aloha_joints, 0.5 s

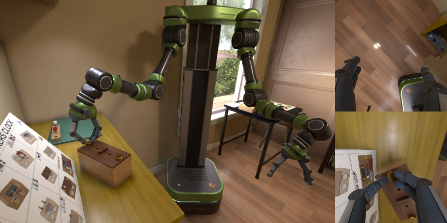R joints 31 33 80 -12 -74 -163, 615 -566 939, 0 0 -100, -66 75 0, 13, tips 0 -16 145, 12 15 147, -12 14 146. L joints 16 22 68 41 -100 58, 612 282 767, 22 -6 -97, -25 -97 0, 126, tips 0 75 145, 12 -74 147, -12 -74 147. Torso joints 616. Base. Camera 1159 -274 1258, -94 2 -34, 1 100 3
[0.279, 0.384, 1.184, 0.714, -1.740, 1.016, 1.00, 0.000, 0.075, 0.145, 0.012, -0.074, 0.147, -0.012, -0.074, 0.147, 0.542, 0.576, 1.396, -0.205, -1.297, -2.843, 0.10, 0.000, -0.016, 0.145, 0.012, 0.015, 0.147, -0.012, 0.014, 0.146, 0.616, 0.000, 0.000, 0.000]

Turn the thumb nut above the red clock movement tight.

[0.278, 0.386, 1.180, 0.713, -1.739, 1.016, 1.00, 0.000, 0.075, 0.145, 0.012, -0.074, 0.147, -0.012, -0.074, 0.147, 0.469, 0.724, 1.112, -0.686, -1.658, -1.880, 0.10, 0.000, -0.016, 0.146, 0.012, 0.015, 0.147, -0.012, 0.015, 0.146, 0.615, 0.000, 0.000, 0.000]
